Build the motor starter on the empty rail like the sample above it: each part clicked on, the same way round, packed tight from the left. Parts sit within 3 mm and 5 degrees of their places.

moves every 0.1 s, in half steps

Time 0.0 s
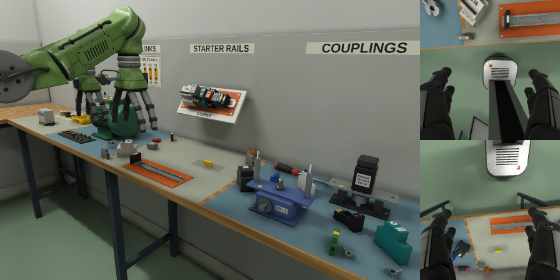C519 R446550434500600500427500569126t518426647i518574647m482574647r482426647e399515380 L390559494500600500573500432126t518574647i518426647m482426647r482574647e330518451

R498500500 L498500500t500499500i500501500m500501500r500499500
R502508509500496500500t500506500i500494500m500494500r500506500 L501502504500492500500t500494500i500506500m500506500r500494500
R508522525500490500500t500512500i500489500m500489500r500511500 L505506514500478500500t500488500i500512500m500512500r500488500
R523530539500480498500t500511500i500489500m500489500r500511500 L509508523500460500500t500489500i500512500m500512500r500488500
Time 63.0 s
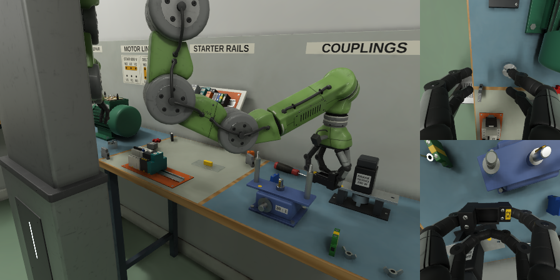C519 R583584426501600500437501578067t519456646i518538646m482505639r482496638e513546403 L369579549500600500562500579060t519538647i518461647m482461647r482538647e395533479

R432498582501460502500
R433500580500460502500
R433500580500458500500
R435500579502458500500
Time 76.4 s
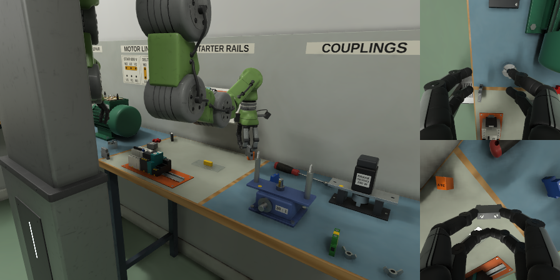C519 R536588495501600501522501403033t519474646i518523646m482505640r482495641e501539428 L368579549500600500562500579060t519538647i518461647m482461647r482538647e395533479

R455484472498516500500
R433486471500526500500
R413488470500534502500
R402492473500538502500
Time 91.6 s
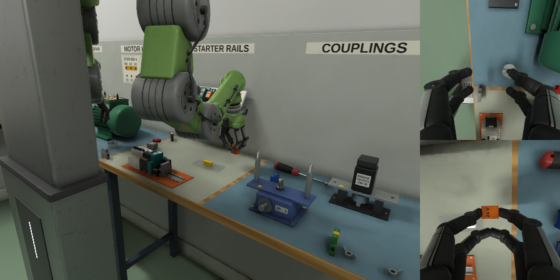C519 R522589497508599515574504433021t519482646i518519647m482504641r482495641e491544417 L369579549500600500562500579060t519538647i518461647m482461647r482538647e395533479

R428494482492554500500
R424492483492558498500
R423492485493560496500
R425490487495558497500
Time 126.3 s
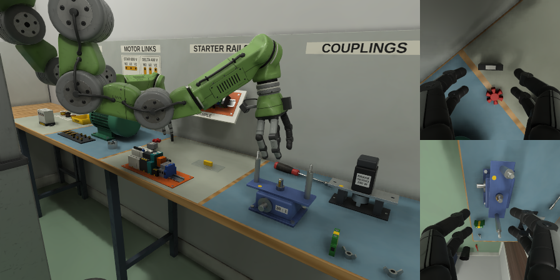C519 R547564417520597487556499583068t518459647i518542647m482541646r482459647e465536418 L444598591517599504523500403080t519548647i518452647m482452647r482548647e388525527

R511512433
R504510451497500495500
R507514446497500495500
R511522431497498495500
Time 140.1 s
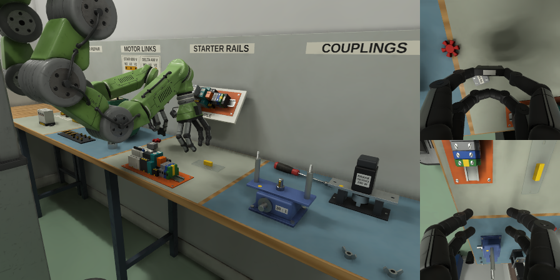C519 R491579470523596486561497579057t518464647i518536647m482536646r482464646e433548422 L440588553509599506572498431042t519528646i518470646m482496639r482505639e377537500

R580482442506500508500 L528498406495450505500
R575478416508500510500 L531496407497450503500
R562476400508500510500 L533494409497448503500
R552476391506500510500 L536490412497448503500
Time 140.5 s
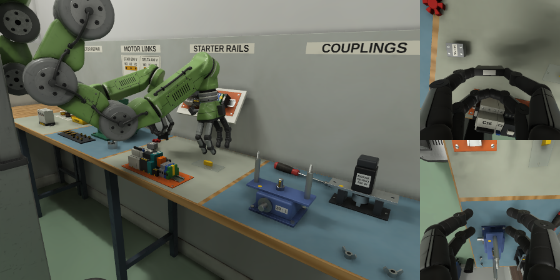C519 R507574452515599492561497579057t518464647i518536647m482536646r482464646e438545421 L447587533504600507593499464042t519528646i518470646m482496639r482505639e378539492

R547476388505500512500 L542488416499448504500
R548476390505500512500 L547486419499448504500
R548478390504502509500 L552484422500448502500
R547488396504502507500 L552482424501448502500
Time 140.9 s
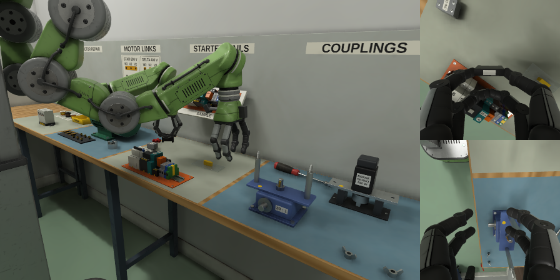C519 R518570428507600497562499579057t518464647i518536647m482536646r482464646e443539417 L458584516499600508600501503042t519528646i518470646m482496639r482505639e385537487

R542508407502500507500 L548482421501448502500
R531536425502500507500 L546484417501450502500
R519566449502500507500 L540488415503452503500
R509578473501500504500 L532490421504456501500
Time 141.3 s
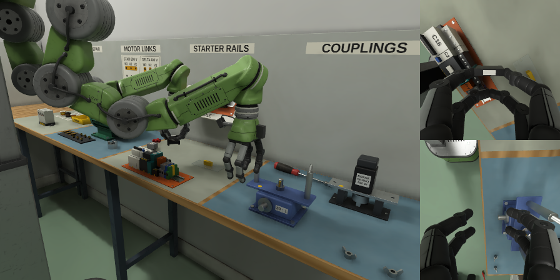C519 R524580414500600500562500579057t518464647i518536647m482536646r482464646e450541414 L467581498493599509592503539042t519528646i518470646m482496639r482505639e396534482

R502570490 L523494434502464500500
R498546500500500500500 L514498446502474500500
R496518501 L509498455502480500500
R496502501 L509502449500478498500
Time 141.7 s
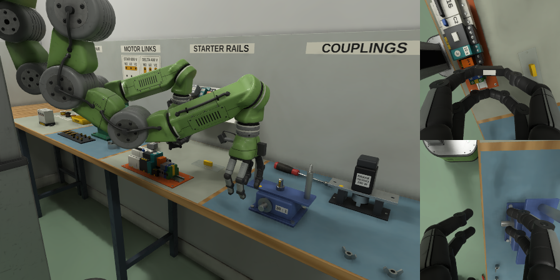C519 R524589413500600500562500579057t518464647i518536647m482536646r482464646e450547413 L471581486490599510582503557042t519528646i518470646m482496639r482505639e401533477

L515508434502472499500
L515516432504474501500
L512522445502478500500
L508530461502482500500
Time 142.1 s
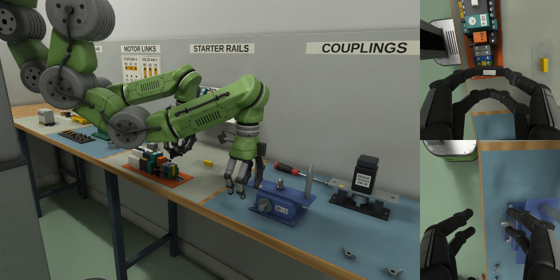C519 R524589413500600500562500579057t518464647i518536647m482536646r482464646e450548414 L475586473488599510570501571042t519528646i518470646m482496639r482505639e405534472

L505536470502484500500
L503538480500488498500
L499536487500490498500
L495536495500492498500
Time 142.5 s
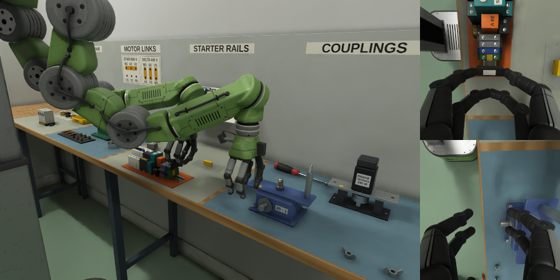C519 R524589413500600500562500579057t518464647i518536647m482536646r482464646e450548414 L475594469486599510563501577042t519528646i518470646m482496639r482505639e407537469

L494540500500494498500
L493534502t499452471i501564449m500536469
L495516503
hold
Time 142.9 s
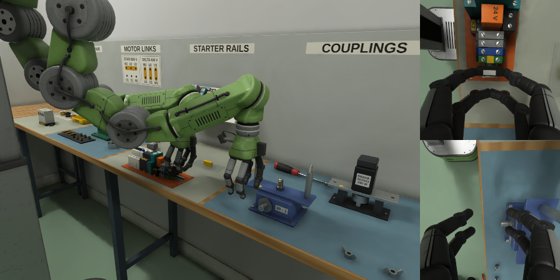C519 R524589413500600500562500579057t518464647i518536647m482536646r482464646e450548414 L475600469487599510562500579042t519528646i518470646m482496639r482505639e406540470

hold
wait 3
L496498501
hold
hold
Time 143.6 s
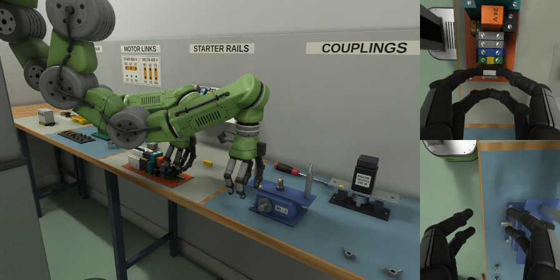C519 R524589413500600500562500579057t518464647i518536647m482536646r482464646e450548414 L475600469487599510562500579042t519528646i518470646m482496639r482505639e406540470

hold
L493504504500500502500
L490510508
L490510506
L496508501
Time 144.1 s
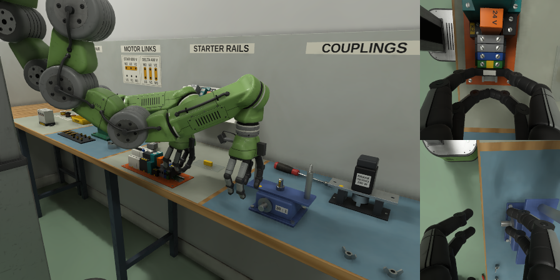C519 R524589413500600500562500579057t518464647i518536647m482536646r482464646e450548414 L473602471486599510562501579042t519528646i518470646m482496639r482505639e405541470

L498508500
L498508500
L496510501
L496512499
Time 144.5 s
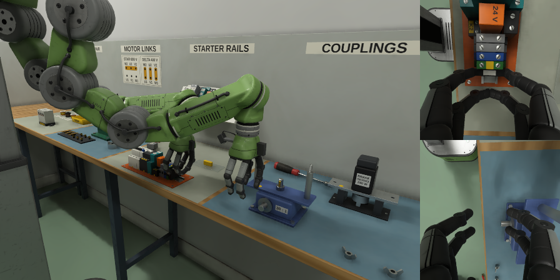C519 R524589413500600500562500579057t518464647i518536647m482536646r482464646e450548414 L473604471486599510562501579042t519528646i518470646m482496639r482505639e405542470

L496516499
L496520501
L494524500t500452473i501564451
L494528499t499452472i500565455
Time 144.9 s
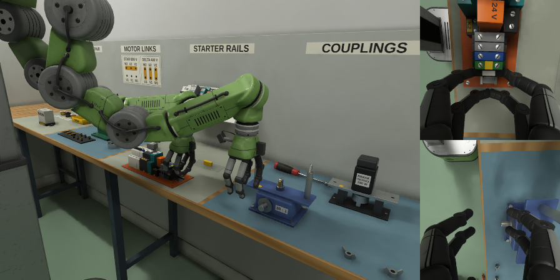C519 R524589413500600500562500579057t518464647i518536647m482536646r482464646e450548414 L474605471486599510562500579042t519526644i518468644m482496639r482505639e406541470

hold
hold
L494516499
L494506499
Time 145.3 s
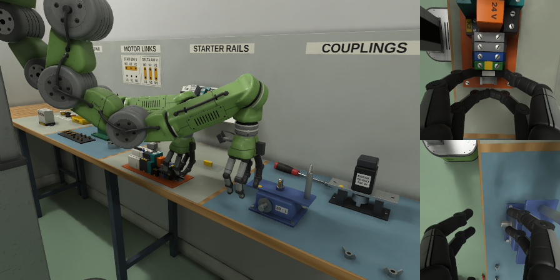C519 R524589413500600500562500579057t518464647i518536647m482536646r482464646e450548414 L474605471486598510562500579042t518526644i518468644m482496639r482505639e406541470

L495498497
L495492497
L495492497
hold
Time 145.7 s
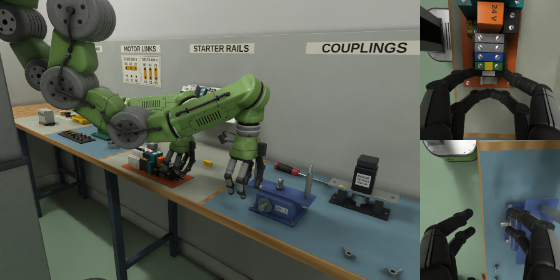C519 R525589413500600500562500579057t518464647i518536647m482536646r482464646e450548414 L474604471485598510562501579042t518527644i518468644m482496639r482505639e405542470

hold
hold
Lt501462481i500554471m500529478r500470478
L497496497t500486496i500522495m500511494r500488494
Lt500501500i500500501m500500501r500500501
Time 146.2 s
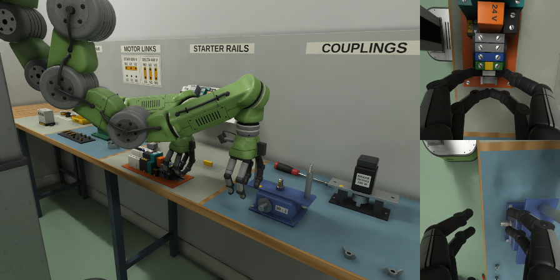C519 R524589413500600500562500579057t518464647i518536647m482536646r482464646e450548414 L474604471486599510562501579044t518528645i518468645m482495639r482505640e405542470

L497498497i500499500m500499500r500501500
Lt500501500i500498500
Lt500500499i500498499m500499499r500501499
Lt500504500i500494500m500492502r500508502
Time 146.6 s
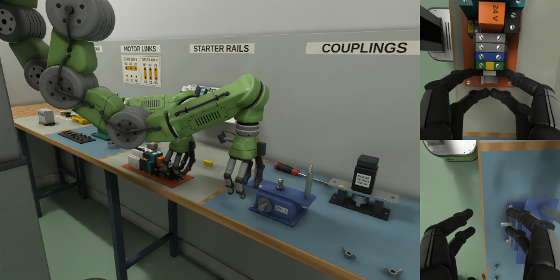C519 R524589413500600500562500579057t518464647i518536647m482536646r482464646e450548414 L473604471486599510562501579049t518531645i518466645m482493640r482508640e405542470

Lt500512501i500488501m500476505r500524505
Lt500514501m500471506r500528506
Lt500508501i500494501m500476504r500524504
Lt501501501i500499501m500486502r500514502
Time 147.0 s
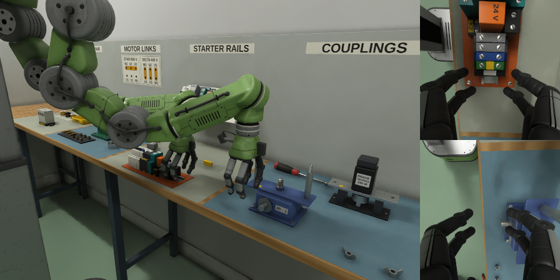C519 R524589413500600500562500579057t518464647i518536647m482536646r482464646e450548414 L473604470486599510562501579072t518544646i518455646m482465646r482535646e405542470

L498496500t501497501i500502501m500493501r500507501
L501478496i500504500r500504500
L506458493t500499500m500498500r500502500
L506458493500502500500
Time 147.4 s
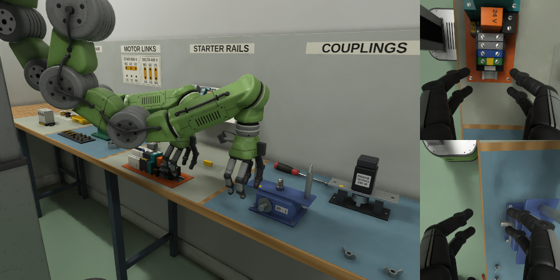C519 R524589413500600500562500579057t518464647i518536647m482536646r482464646e450548414 L475599470486599510562501579066t519541647i518458647m482460646r482540646e406540470

L500468498500504500500m500499500
L490472516500508502500
L478472538498512501500
L464470561496520499500
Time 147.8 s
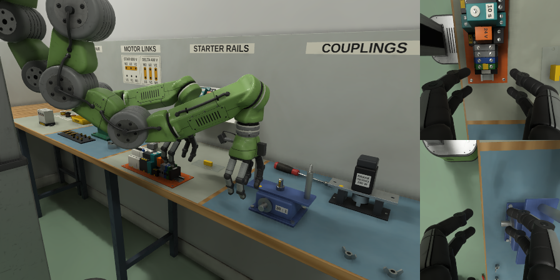C519 R524589413500600500562500579057t518464647i518536647m482536646r482464646e450548414 L472593475487599509568502573066t519541647i518459646m482459646r482540647e405539472

L454466577494530499500
L450464586492536500500
L449466588492540500500
L449470588494544500500
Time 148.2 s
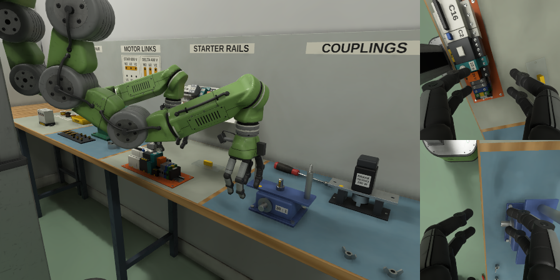C519 R524589413500600500562500579057t518464647i518536647m482536646r482464646e450548414 L462585494490599507585505552066t519541647i518459646m482459646r482540647e394539479

L450472586494546500500
L450480586494546500500
L447490588494548499500
L447500588494548499500
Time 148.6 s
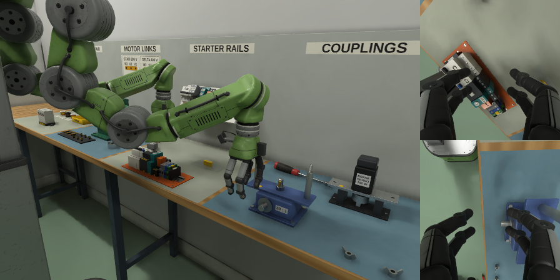C519 R524589413500600500562500579057t518464647i518536647m482536646r482464646e450548413 L451582513494600504598505518066t519541647i518459646m482459646r482540647e385537485

L447508588496546499500
L449518588497546497500
L450526586497546497500
L449530588497542497500
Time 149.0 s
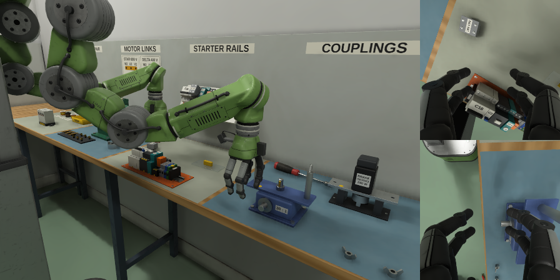C519 R524589413500600500562500579057t518464647i518536647m482536646r482464646e450548413 L440587532497600502599504484066t519541647i518459646m482459646r482540647e378537491

L447532588497540497500
L450536586499536496500
L453544579499530496500
L466546555500518498500
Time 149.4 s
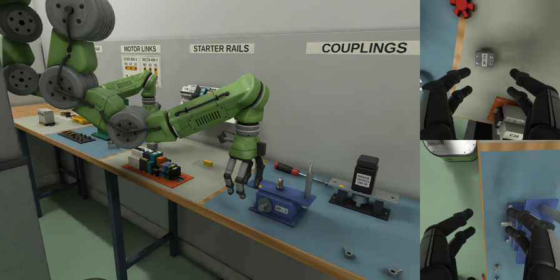C519 R524589413500600500562500579057t518464647i518536647m482536646r482464646e450548413 L431594548499600500592501461066t519541647i518459646m482459646r482540647e375539497

L480542530500510498500
L491526510
L498508501502500500500
L499500498
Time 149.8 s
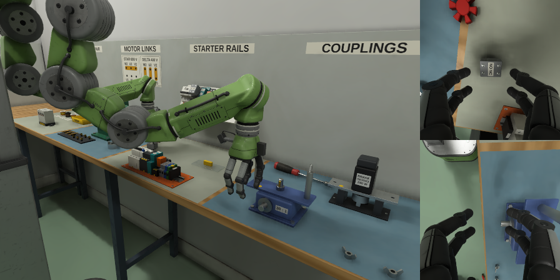C519 R524589413500600500562500579057t518464647i518536647m482536646r482464646e450548413 L429600553500600500591500457066t519541647i518459646m482459646r482540647e374541499

hold
L498502500t500497500i500503500m500503500r500497500
L498516500t500492500i500508500m500508500r500492500
L499530498t500488500i500512500m500512500r500488500
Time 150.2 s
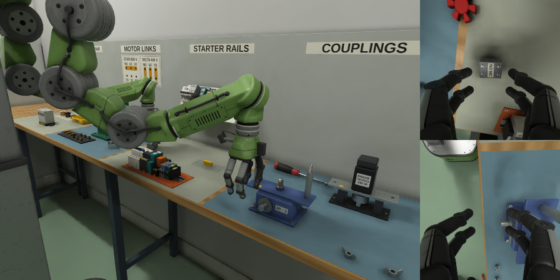C519 R524589413500600500562500579057t518464647i518536647m482536646r482464646e450548413 L429603552499600500591501458057t519536647i518463646m482464647r482536647e374542498

L499532498500500498500t500488500i500512500m500512500r500488500
L496524499t500487500i500512500m500512500r500488500
L496512499t500487500i500512500m500512500r500488500
Lt500493498i500510498m500509498r500491498
